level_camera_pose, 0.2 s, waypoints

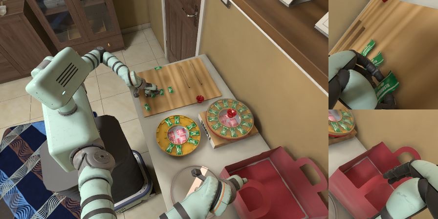R 177 697 139, 0 100 0, 90 0 43, 81, tips 13 -10 103, 18 89 104, 3 90 105. L -116 947 724, 2 100 1, -95 2 -30, 14, tips 14 -20 90, 15 -55 91, 5 -37 60. Base. Camera 955, -4 84 55, 100 5 0
R544674285500600500590500543081t500500500i500500500m500500500 L471737431502600501405502470014t500500500i500500500m500500500 B500500500

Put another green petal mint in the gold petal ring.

L471734431502600500404502473000t500497500i500504499m500500497
